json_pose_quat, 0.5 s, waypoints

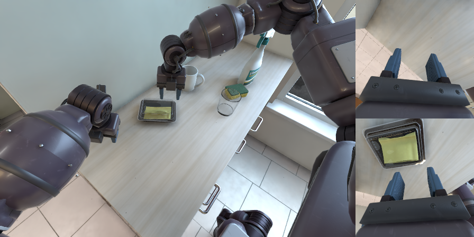R 688 -120 1004, 1 0 -100, -70 -72 -1, 49. L 695 148 992, 23 -6 -97, -72 -68 -13, 54. Camera 353 229 1441, 41 -50 -76, -71 -70 8
{"right": {"position": [0.688, -0.120, 1.004], "rotation": [0.002, -0.926, 0.377, -0.005], "gripper": 0.049}, "left": {"position": [0.695, 0.148, 0.992], "rotation": [0.020, -0.908, 0.401, -0.120], "gripper": 0.054}}

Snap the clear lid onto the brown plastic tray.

{"right": {"position": [0.650, -0.130, 1.036], "rotation": [0.001, -0.926, 0.377, -0.003], "gripper": 0.094}, "left": {"position": [0.694, 0.148, 0.992], "gripper": 0.094}}
